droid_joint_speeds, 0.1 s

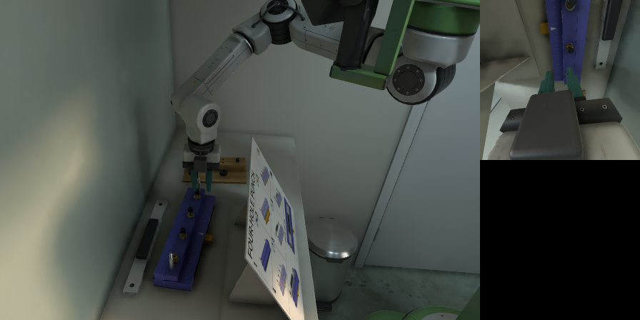R joints 15 99 -123 92 -81 57 132, 754 213 144, 0 0 -100, 86 51 0, 28. Torso joints 505. Base. Camera 303 832 769, 39 -72 -57, -86 -51 5

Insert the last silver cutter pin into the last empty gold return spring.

[0.59, 0.04, -0.10, 0.16, -0.06, -0.12, -0.44, 0.71, 0.000, 0.000, 0.000, 0.00]
